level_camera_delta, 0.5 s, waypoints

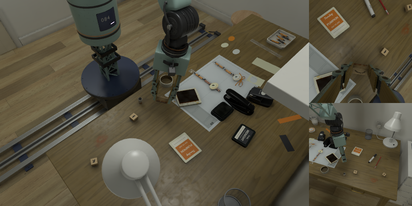R 27 723 587, -14 99 -5, -97 -13 21, 48. Camera 833, -1 80 60, 100 1 0

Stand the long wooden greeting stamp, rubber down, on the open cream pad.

R617497553559495476490
